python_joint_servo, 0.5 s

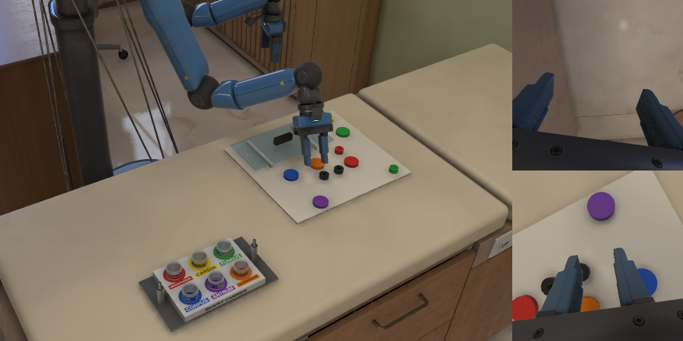R joints 37 19 101 -24 -100 -134, 431 -599 861, -1 -50 -86, -100 3 0, 37. L joints -18 22 93 0 -115 18, 530 67 816, 0 0 -100, 0 100 0, 94. Torso joints 598. Base. Camera -171 -1821 1925, 26 73 -63, 95 -30 4
right.servo_j([0.654, 0.325, 1.761, -0.425, -1.740, -2.346])
right.gripper.move(0.037)
left.servo_j([-0.319, 0.382, 1.622, -0.001, -2.004, 0.319])
left.gripper.move(0.094)
torso.move(0.598)
base.move(0.000, 0.000, 0.000)

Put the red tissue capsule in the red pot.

right.servo_j([0.399, 0.417, 1.581, -0.477, -1.740, -2.148])
left.servo_j([-0.319, 0.381, 1.624, 0.000, -2.005, 0.319])
